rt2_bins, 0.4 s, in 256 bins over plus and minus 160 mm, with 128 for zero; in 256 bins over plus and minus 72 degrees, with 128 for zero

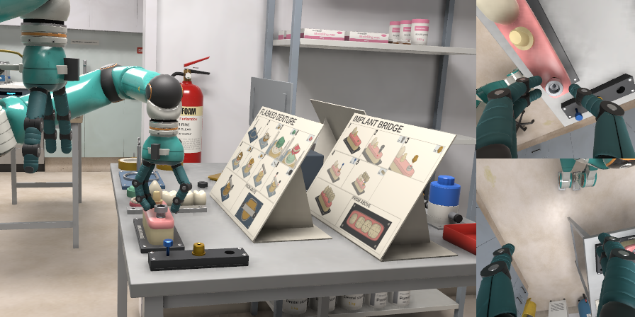R 323 -184 256, 0 0 -100, 0 100 0, 126, tips 0 -75 146, 12 74 147, -12 74 147. L 470 154 91, 0 0 -100, 92 -40 0, 42, tips 0 30 145, 12 -29 147, -12 -29 146. Base. Camera 527 -964 398, 9 98 -18, 100 -8 5

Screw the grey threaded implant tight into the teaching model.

0 128 128 128 128 128 128 0 128 128 128 128 128 128 128 128 128 128 128 127 128 128 129 181 128 124 128 128 132 128 128 131 128 128 128 128
